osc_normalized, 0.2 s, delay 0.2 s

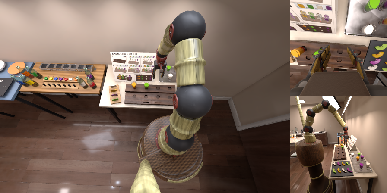R 563 -171 180, 1 1 -100, -29 -96 -1, 64. Camera 36 166 1020, 40 -16 -90, -37 -93 0

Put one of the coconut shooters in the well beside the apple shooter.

[0.031, -0.348, -0.066, 0.005, -0.006, -0.070, 0.04]
